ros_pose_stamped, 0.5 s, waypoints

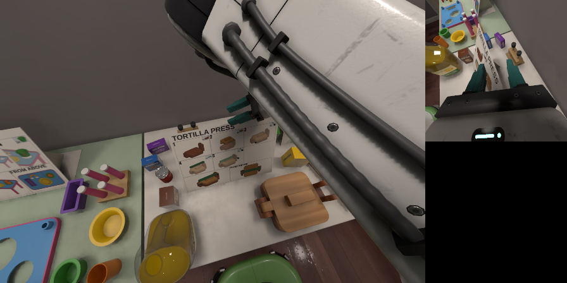R 791 38 308, 19 80 -57, 97 -24 0, 46. Base. Camera 506 179 680, 47 -12 -87, -25 -97 0
pose: {position: {x: 0.7906, y: 0.0379, z: 0.3079}, orientation: {x: -0.697, y: -0.548, z: -0.363, w: 0.285}}
gripper: {position: 0.0458}
base: {forward: 0.0000, left: 0.0000, turn_left: 0.000}

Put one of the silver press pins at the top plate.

pose: {position: {x: 0.7902, y: 0.0368, z: 0.3070}, orientation: {x: -0.697, y: -0.548, z: -0.363, w: 0.285}}
base: {forward: 0.0348, left: 0.0160, turn_left: 0.000}
